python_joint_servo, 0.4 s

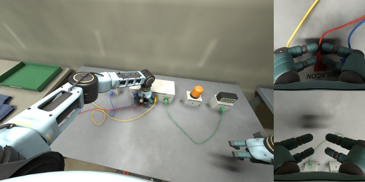R joints 63 109 -82 137 82 -72 -60, 284 -388 141, 0 0 -100, 0 100 0, 24, tips 19 -20 109, 19 20 109, -19 20 109, -19 -20 109. L joints 74 9 -100 57 85 -73 -48, 530 45 32, -5 0 -100, 14 99 -1, 6, tips 19 12 108, 19 -10 107, -19 -14 107, -19 14 107. Torso joints 792. Base. Head 12 50. Camera 128 13 637, 62 13 -77, 20 -98 0
right.servo_j([1.107, 1.898, -1.438, 2.386, 1.439, -1.252, -1.054])
right.gripper.move(0.024)
right.move_thumb(0.019, -0.020, 0.109)
right.move_index(0.019, 0.020, 0.109)
right.move_middle(-0.019, 0.020, 0.109)
right.move_ring(-0.019, -0.020, 0.109)
left.servo_j([1.300, 0.155, -1.739, 0.996, 1.488, -1.280, -0.836])
left.gripper.move(0.006)
left.move_thumb(0.019, 0.012, 0.108)
left.move_index(0.019, -0.010, 0.107)
left.move_middle(-0.019, -0.014, 0.107)
left.move_ring(-0.019, 0.014, 0.107)
torso.move(0.792)
base.move(0.000, 0.000, 0.000)
head.move(0.202, 0.880)

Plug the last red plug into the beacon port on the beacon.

right.gripper.move(0.023)
right.move_thumb(0.019, -0.019, 0.108)
right.move_middle(-0.019, 0.019, 0.109)
left.servo_j([1.300, 0.155, -1.739, 0.999, 1.488, -1.281, -0.835])
left.gripper.move(0.024)
left.move_thumb(0.019, 0.020, 0.109)
left.move_index(0.019, -0.020, 0.109)
left.move_middle(-0.019, -0.019, 0.109)
left.move_ring(-0.019, 0.020, 0.109)
head.move(0.200, 0.880)
